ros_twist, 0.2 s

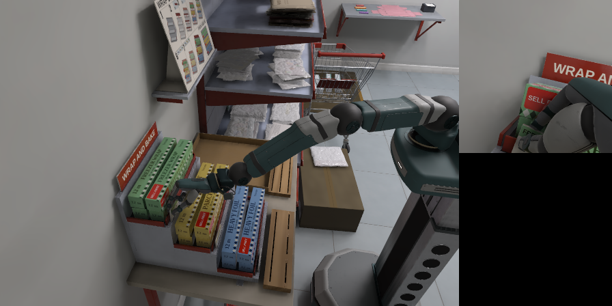R 856 383 1109, 48 55 -69, 85 -8 52, 0, tips 16 39 125, 16 55 126, 7 45 62. Base. Camera 555 987 1845, 15 -77 -62, -98 -19 -1

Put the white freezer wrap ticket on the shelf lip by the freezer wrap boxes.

twist: {linear: {x: 0.001, y: 0.012, z: -0.005}, angular: {x: 0.00, y: 0.00, z: 0.00}}
gripper: {position: 0.000}
thumb: {thumb_x: 0.000, thumb_y: 0.000, thumb_z: 0.000}
index: {index_x: 0.000, index_y: 0.000, index_z: 0.000}
middle: {middle_x: 0.000, middle_y: 0.000, middle_z: 0.000}
cmd_vel: {linear: {x: 0.000, y: 0.000}, angular: {z: 0.00}}
